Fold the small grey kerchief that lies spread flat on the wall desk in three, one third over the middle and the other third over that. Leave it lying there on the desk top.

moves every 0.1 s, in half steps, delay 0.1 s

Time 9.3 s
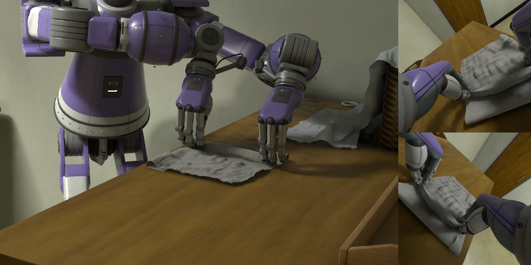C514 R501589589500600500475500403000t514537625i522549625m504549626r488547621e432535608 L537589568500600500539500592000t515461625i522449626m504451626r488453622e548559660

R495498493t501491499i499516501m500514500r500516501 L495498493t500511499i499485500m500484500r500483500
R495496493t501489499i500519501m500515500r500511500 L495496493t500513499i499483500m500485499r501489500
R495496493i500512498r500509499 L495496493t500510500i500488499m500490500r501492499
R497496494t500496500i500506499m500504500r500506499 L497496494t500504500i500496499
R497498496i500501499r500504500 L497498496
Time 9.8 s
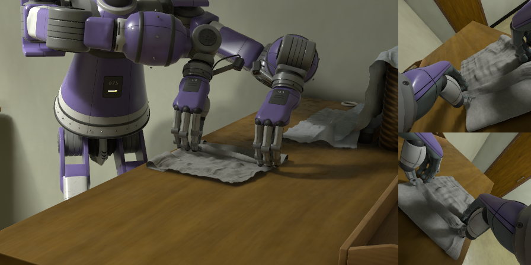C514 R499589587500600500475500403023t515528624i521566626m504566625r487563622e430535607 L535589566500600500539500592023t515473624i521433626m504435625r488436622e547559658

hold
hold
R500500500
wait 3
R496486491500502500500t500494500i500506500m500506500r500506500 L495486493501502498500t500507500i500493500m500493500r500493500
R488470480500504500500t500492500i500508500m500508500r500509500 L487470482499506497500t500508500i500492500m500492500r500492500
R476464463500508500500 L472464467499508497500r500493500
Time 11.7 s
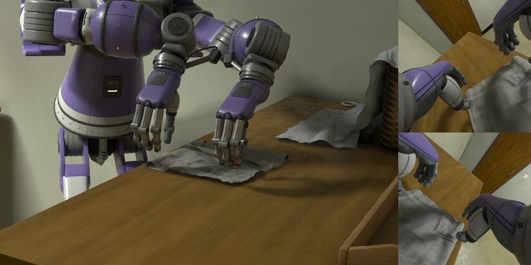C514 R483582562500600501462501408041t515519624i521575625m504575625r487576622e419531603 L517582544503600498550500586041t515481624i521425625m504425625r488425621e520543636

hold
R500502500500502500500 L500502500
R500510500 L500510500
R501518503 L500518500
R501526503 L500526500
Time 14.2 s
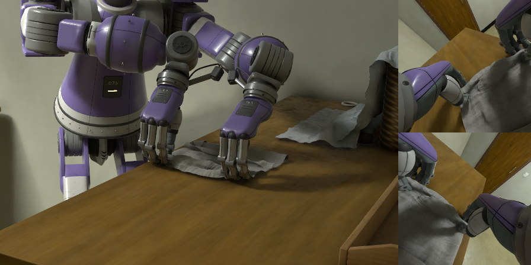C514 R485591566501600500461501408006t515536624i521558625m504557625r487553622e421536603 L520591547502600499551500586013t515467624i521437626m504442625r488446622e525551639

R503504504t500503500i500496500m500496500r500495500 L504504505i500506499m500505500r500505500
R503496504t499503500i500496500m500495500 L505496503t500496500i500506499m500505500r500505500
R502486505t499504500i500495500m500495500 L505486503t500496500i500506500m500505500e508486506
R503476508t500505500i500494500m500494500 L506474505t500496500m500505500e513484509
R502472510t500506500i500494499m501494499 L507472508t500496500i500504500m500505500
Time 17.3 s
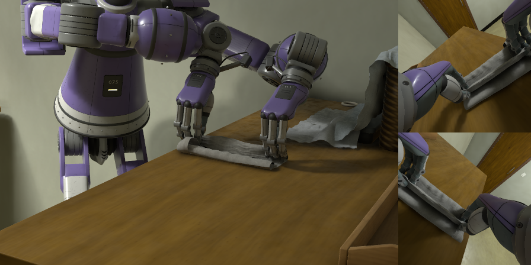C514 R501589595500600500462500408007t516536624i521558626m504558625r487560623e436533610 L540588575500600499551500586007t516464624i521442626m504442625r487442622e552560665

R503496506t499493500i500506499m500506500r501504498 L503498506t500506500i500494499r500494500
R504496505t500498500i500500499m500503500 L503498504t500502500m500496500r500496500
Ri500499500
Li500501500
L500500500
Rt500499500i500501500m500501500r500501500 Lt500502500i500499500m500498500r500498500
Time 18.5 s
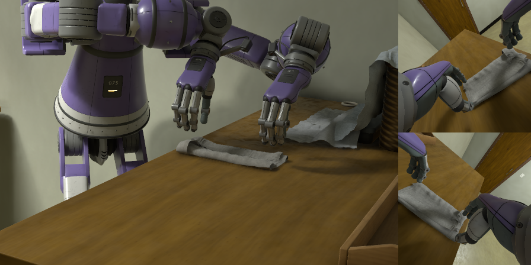C514 R501578597500600500462500408058t515511624i521584625m504584626r488583622e436527611 L541579577500600500551500586060t515490624i521415625m504416625r487416622e553556666

R458424516t500483499i500514500m500517500r500518500e461418505 L496424534t500516499i500488500m500484500r500484500
R449430521t500489498e454412510 L496428543r500489500
R445440523i500505499e451412517 L494438546i500496499
R446448522i500503499e450422519 L496446547i500497499
R452462518e456450511 L496460543
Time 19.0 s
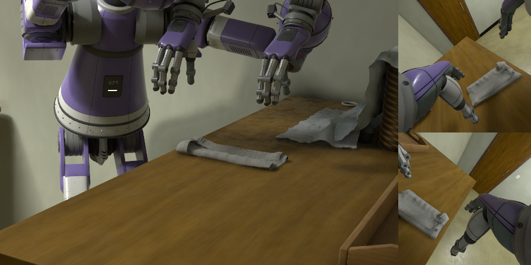C514 R489559602500600500462500408096t515489623i521604625m504606626r488607622e425505613 L540559587500600499551501586096t515511623i521397625m504394625r487393622e557548670

R463474515 L496470534
R478486509 L499484520
R489494503 L500494509
R498498499
hold
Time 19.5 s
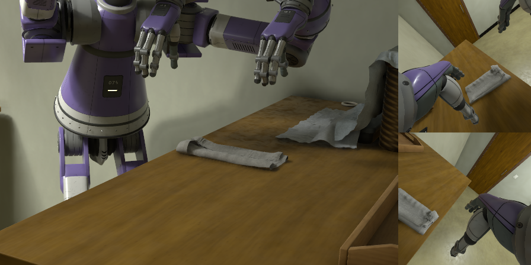C514 R481553605500600500462500408096t515488623i521606624m504606626r488607622e417497614 L539553594500600499551500586096t515512623i521394624m504394625r487393622e560546674

hold
hold
hold
hold
hold
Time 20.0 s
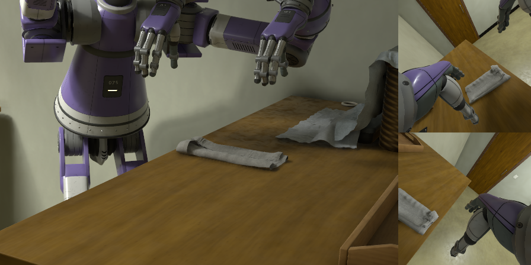C514 R481553605500600500462500408096t515488623i521606624m504606626r488607622e417498614 L539553594500600500551500586096t515512623i521394624m504394625r487393622e560546674

hold
hold
hold
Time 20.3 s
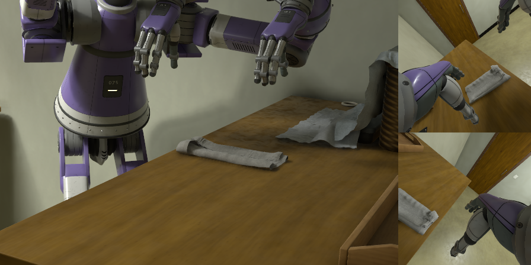C514 R481553605500600500462500408096t515488623i521606624m504606626r488607622e417498614 L539553594500600500551500586096t515512623i521394624m504394625r487393622e560546674

hold
hold
hold
hold
hold
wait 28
done
